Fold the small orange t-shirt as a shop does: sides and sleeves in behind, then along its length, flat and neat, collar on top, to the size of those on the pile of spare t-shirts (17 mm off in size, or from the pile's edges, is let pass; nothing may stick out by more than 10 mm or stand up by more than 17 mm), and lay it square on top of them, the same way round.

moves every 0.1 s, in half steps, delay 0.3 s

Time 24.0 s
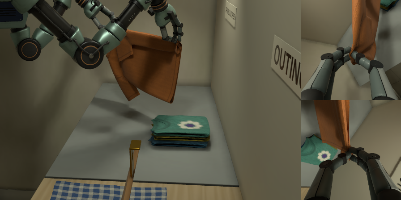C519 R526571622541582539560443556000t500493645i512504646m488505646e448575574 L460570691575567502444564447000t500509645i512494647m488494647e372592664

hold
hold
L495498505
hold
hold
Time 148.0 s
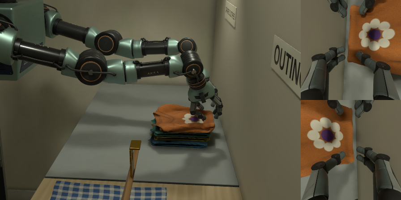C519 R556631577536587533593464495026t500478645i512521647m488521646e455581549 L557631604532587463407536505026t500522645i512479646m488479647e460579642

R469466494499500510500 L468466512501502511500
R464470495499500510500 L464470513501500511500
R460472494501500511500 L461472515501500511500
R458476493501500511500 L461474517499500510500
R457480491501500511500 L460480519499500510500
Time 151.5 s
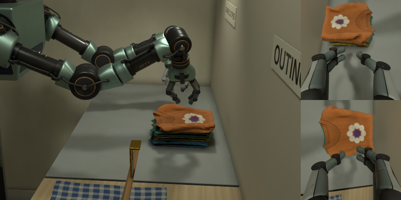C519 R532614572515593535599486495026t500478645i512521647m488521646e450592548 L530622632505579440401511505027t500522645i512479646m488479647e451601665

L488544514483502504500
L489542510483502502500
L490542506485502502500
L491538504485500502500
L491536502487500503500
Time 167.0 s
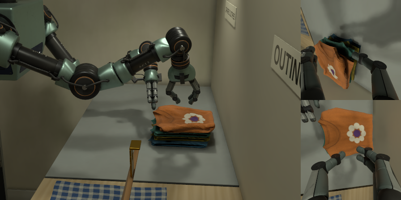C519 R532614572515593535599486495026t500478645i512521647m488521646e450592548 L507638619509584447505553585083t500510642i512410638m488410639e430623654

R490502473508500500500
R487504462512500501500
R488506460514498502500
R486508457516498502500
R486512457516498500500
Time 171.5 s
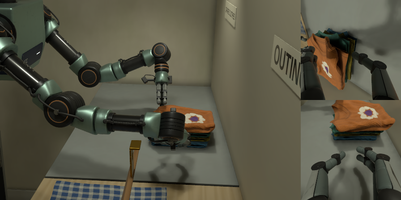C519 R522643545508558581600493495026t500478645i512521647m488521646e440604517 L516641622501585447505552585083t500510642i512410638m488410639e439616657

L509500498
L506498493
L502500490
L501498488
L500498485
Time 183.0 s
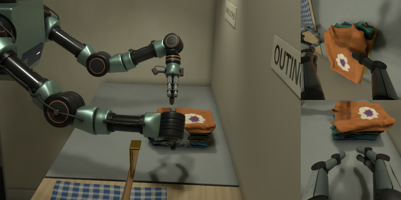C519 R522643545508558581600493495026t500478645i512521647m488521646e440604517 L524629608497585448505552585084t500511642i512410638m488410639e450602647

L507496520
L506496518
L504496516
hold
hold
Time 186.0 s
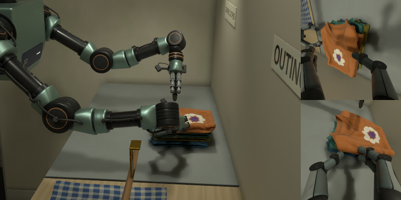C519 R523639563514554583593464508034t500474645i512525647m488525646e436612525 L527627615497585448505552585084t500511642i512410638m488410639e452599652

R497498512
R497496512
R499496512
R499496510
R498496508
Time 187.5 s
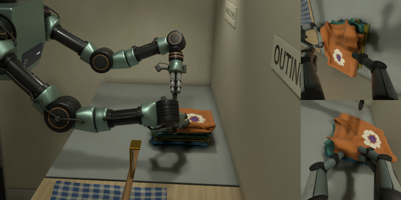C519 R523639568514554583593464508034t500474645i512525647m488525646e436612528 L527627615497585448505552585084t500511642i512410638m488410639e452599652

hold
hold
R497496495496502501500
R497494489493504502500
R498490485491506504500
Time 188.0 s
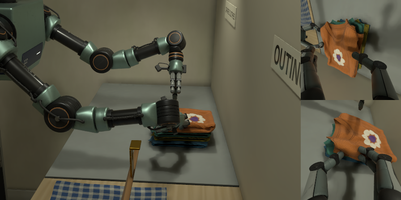C519 R523639568514554583593464508034t500474645i512525647m488525646e436612528 L527627615497585448505552585084t500511642i512410638m488410639e452599652

R498488483491506504500
R500486484488506505500
R500486484488506505500
R502484486486506505500
R502482486486508505500
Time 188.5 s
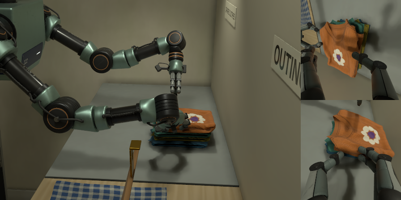C519 R523637564515560579594467506034t500474645i512525647m488525646e435613528 L527627615497585448505552585084t500511642i512410638m488410639e452599652

R503478488486508507500
R503480488486508507500
R506478491484508506500
R508476494484508506500
R507474496484508506500
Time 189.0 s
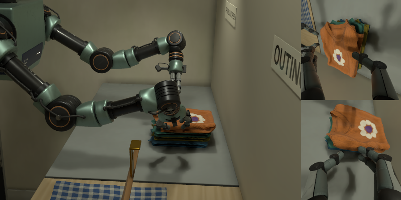C519 R524634560517570570596473504034t500474645i512525647m488525646e437611528 L527627615497585448505552585084t500511642i512410638m488410639e452599652

R507474498486508507500
R508474500486508507500
R510474501486506507500
R510474502486506507500
R511472505486508505500
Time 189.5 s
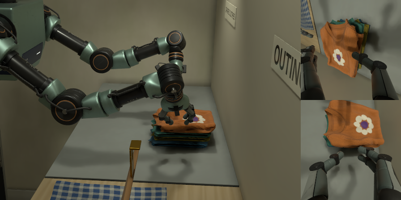C519 R527629558517579559598479500034t500474645i512525647m488525646e441607530 L527627615497585448505552585084t500511642i512410638m488410639e452599652

R509474506486506505500
R506476508488506505500
R506478508491506504500
R507484506493504502500
R503488503496502501500
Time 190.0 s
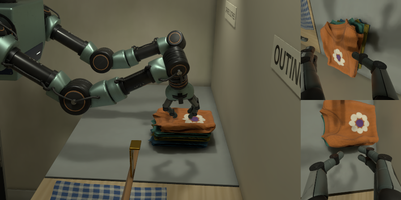C519 R530622559516587547599484496034t500474645i512525647m488525646e446601535 L527627615497585448505552585084t500511642i512410638m488410639e452599652

R500494502
hold
hold
Rt500504501i500505500m500505500
Rt500503501i500507501m500507501
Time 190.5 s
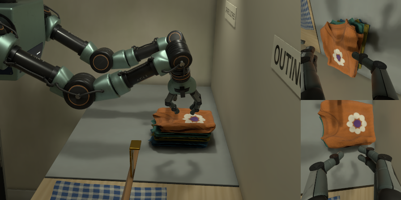C519 R532619560515589543599486494034t500474645i512525647m488525646e448597538 L527627615497585448505552585084t500511642i512410638m488410639e452600652

Rt500504501i500507501m500507501
Rt500505500i500507501m500507501
Rt500506500i500507501m500507501
Rt500506500i500507501m500507501
Ri500507500m500507500
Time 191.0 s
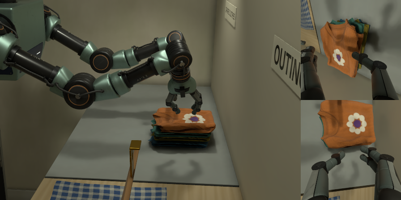C519 R532619560515589543599486494037t500477646i512531647m488531647e448597538 L527627615497585448505552585084t500511642i512410638m488410639e452600652

Ri500507500m500507500
Ri500507500m500507500
Ri500507500m500507500
Ri500507500m500507500
Ri500507500m500507500
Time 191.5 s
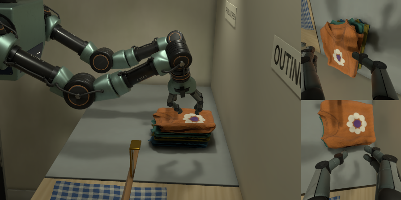C519 R532619560515589543599486494039t500484646i512540648m488540648e448597538 L527627615497585448505552585084t500511642i512410638m488410639e452600652

Ri500507499m500507499
R495500497499494498500i500507499m500507499 L497498503
R493502494499488496500i500507499m500507499 L499498506
R491504494500484494500i500507499m500507499 L499496506
R491504494500482492500i500507499m500507499 L499494506
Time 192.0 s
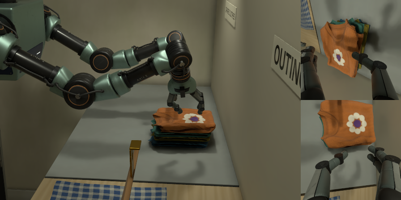C519 R532619560515589543599486495050t500484646i512551648m488551648e448597538 L527627615497585448505552585084t500511642i512410638m488410639e452600652

R489506493501482490500i500507499m500507499 L498494508
R489506493499480489500i500507498m500507498 L498496508
R489508493499478489500i500507498m500507498 L498496508
R489508493499476489500i500507498m500507498 L498496508
R487510493499476489500 L498494510
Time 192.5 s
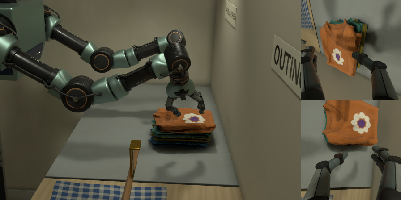C519 R530621558515588545598480508059t500484646i512560647m488560647e447599536 L528627617497585448505552585084t500511642i512410638m488410639e453599653

R487510493499474489500i500504499 L499494510
R489510495499474487500m500502500 L499494510
R489510495499474487500i500502500m500502500 L499496510
R489512495499472487500i500502500m500502500 L499496512
R488512497499472487500i500502500m500502500 L499494512
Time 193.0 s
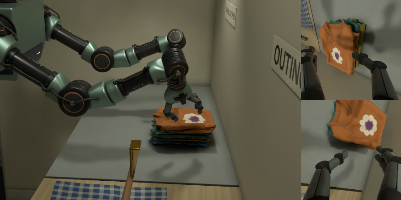C519 R528624556514587546591470529067t500484646i512569645m488568644e445601534 L528626619497585448505552585084t500511642i512410638m488410639e453599654

R488512499499472487500i500502500m500502500 L498494510
R488512499500472485500i500502500m500502500 L498494510
R488512499500470485500t500500499i500502500m500502500 L499494512
R489514501499470487500i500502499m500503499 L499494512
R489514501499470487500t500501499i500503499 L499496512
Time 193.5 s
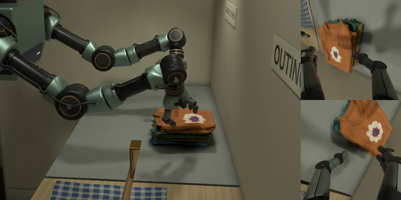C519 R525628556512586549575460552070t500484646i512572644m488572644e444604533 L528625622497585448505552585084t500511642i512410638m488410639e453598656

R489514503499472487500m500503499 L499496510
R491514504497474487500m500502500 L499494510
R490514506500472485500 L498494510
R490514506499472487500t500501500i500501500m500502500 L497494512
R492514506499474487500m500502499 L499496510
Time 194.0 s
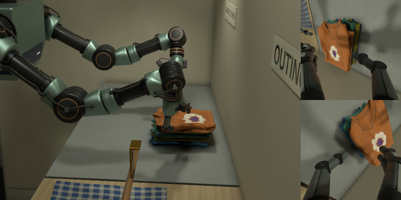C519 R523632556509585551554453570073t500485645i512576643m488575643e442606532 L529625625497585448505552585084t500511642i512410638m488410639e454598658

R492512508499476487500t500501499i500501500m500503499 L499496510
R492514508499478489500i500502500 L499496510
R494512507499478489500 L498494508
R494512507499478489500i500502500m500502500 L498494508
R494510507498480491500i500503499 L498496508
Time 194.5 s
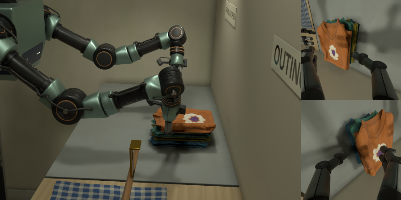C519 R521636558506585552530448580074t500486644i512577643m488579643e441608533 L529624628497585448505552585084t500511642i512410638m488410639e454597659

R494510507500482492500i500503499m500502500 L499496506
R494508507500484492500i500503499m500503499 L499496506
R494508507500486494500t500501500i500503499m500504498 L499496506
Ri500503499m500504498 L497496503
Ri500503499
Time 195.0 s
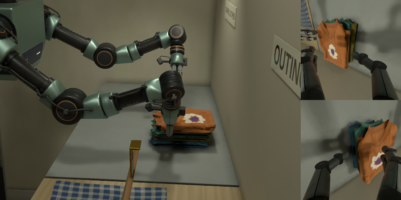C519 R520639559504585553510447584078t500487644i512581642m488582642e440608534 L530623630497585448505552585084t500511642i512410638m488410639e454597661

Ri500503499m500502499
Rt500500499i500503498m500502499
Ri500503498m500502499
R500496502t500501499i500503498
R501496504i500501499m500502499
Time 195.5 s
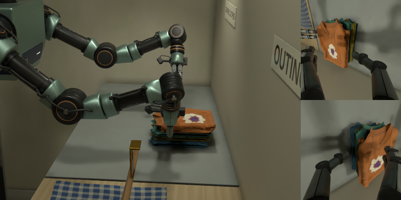C519 R520640560503585553505447585081t500488644i512586641m488586640e440608534 L530623630497585448505552585084t500511642i512410638m488410639e455596661

R502494507
R504494509m500502499
R504492509i500499501
R504492509
R503494511
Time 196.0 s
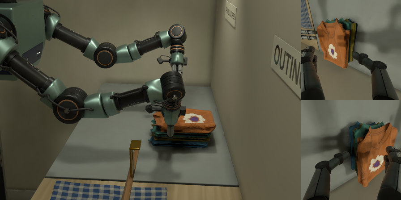C519 R520640561503585553505447585083t500488643i512588639m488588639e441608535 L530623630497585448505552585084t500511642i512410638m488410639e455596661

R503494513i500501500
R503494513
R503496513i500502499
R500498515
R500496515
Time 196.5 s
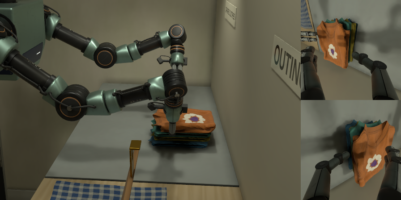C519 R522639564503585553505447585083t500489643i512588640m488590639e442606537 L530623630497585448505552585084t500511642i512410638m488410639e455596661

R500496515
R500496516
R498498516
R498498516
R498498514
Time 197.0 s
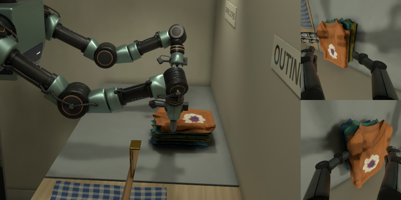C519 R523638568503585553505447585084t500489643i512589639m488590639e443605539 L530623630497585448505552585084t500511642i512410638m488410639e455596661

R498496514
R498496514
R498496514
R497498512
R498498510
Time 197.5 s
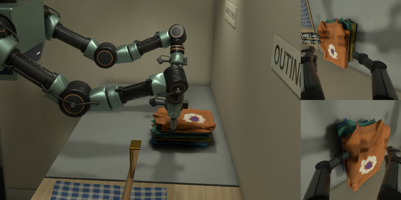C519 R523638572503585553505447585084t500489643i512589639m488590639e443605542 L530623630497585448505552585084t500511642i512410638m488410639e455596661

R498498508
R498496508
hold
hold
hold
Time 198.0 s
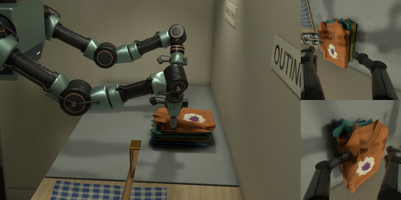C519 R524638575503585553505447585084t500489643i512589639m488590639e443604544 L530623630497585448505552585084t500511642i512410638m488410639e455596661

R498500501
R497500505
R494500507
R494500507
R494500509
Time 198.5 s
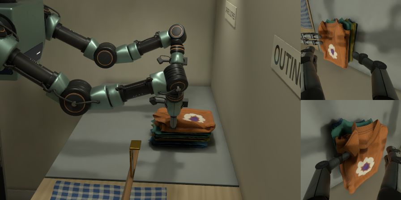C519 R524638575503585553505447585084t500489643i512589639m488590639e443604544 L530623630497585448505552585084t500511642i512410638m488410639e455596661

R494498509
R494498507
R492500506
R492500506
hold
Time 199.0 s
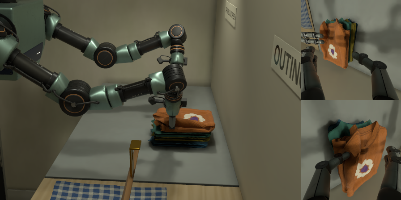C519 R523639578503585553505447585084t500489643i512589639m488590639e443605545 L530623630497585448505552585084t500511642i512410638m488410639e455596661

R496498501
R496498501
hold
hold
hold
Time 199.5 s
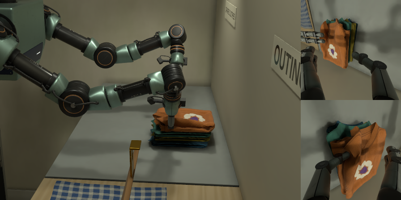C519 R522639579503585553505447585084t500489643i512589639m488590639e442606546 L530623630497585448505552585084t500511642i512410638m488410639e455596661

R498498500
R499498498
R497498495
R498496491
R499496489
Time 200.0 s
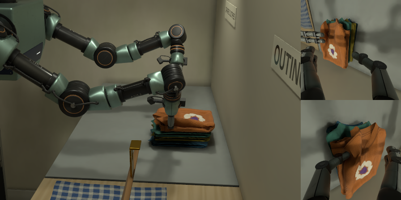C519 R522639579503585553505447585084t500489643i512589639m488590639e442606546 L530623630497585448505552585084t500511642i512410638m488410639e455596661

R499496487t500500499
R497498487
R498496485
R498496485
R500496484
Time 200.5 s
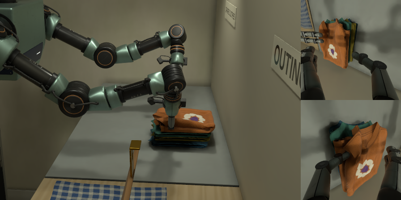C519 R522639576503585553505447585084t500489642i512589639m488590639e442606545 L530623630497585448505552585084t500511642i512410638m488410639e455596661

R500498484
R501498482
R501498482
R501498482
R500498484
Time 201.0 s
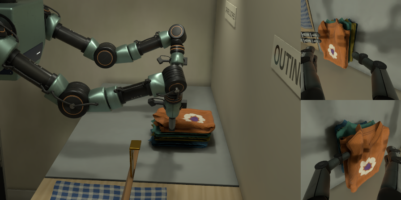C519 R522638572503585553505447585084t500489642i512589639m488590639e442606542 L530623630497585448505552585084t500511642i512410638m488410639e455596661

R501498482
R503498482
R504498485
R503500486
R503500488
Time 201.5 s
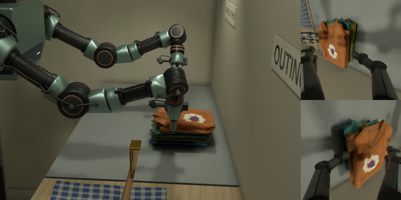C519 R523638567503585553505447585084t500489642i512589639m488590639e443605539 L530623630497585448505552585084t500511642i512410638m488410639e455596661

R505500489
R507502489
R509502490
R508502492
R508502494
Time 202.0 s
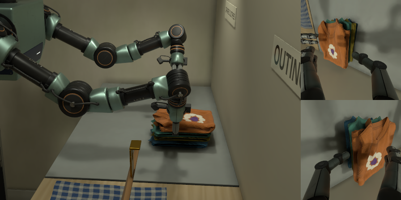C519 R525639564503585553505447585084t500489642i512589639m488590639e444603537 L530623630497585448505552585084t500511642i512410638m488410639e455596661

R508502494
R506502493
R503500495
R500498498
hold
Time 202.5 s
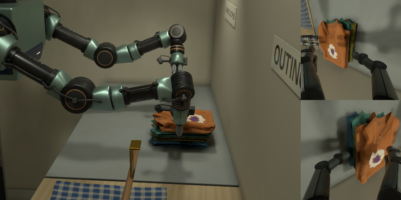C519 R528640562503585553505447585084t500489642i512589639m488590639e447600536 L530623630497585448505552585084t500511642i512410638m488410639e455596661

hold
R496492501
R496486501
R496482501
R495480503
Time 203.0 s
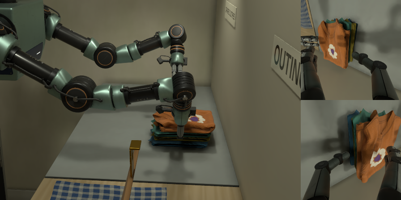C519 R529640562503585553505447585084t500489642i512589639m488590639e447598536 L530623630497585448505552585084t500511642i512410638m488410639e455596661

R495480503
R495480505
R495480505
R494480507
R494480507
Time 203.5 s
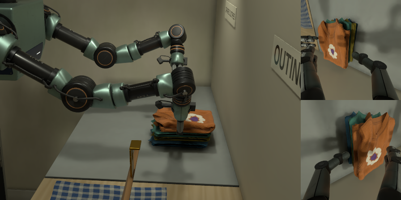C519 R528636562503585553505447585084t500489642i512589639m488590639e447598536 L530623630497585448505552585084t500511642i512410638m488410639e455596661

R494480509
R493480513
R494480517
R493480521
R492482523
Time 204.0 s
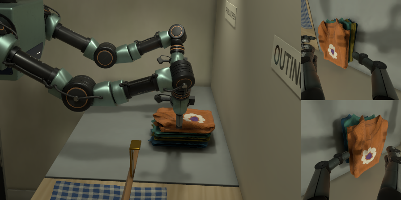C519 R527632564503585553505447585084t500489642i512589639m488590639e447598537 L530623630497585448505552585084t500511642i512410638m488410639e455596661

R492486525
R494492525
R494496525
R494498525
R493500527
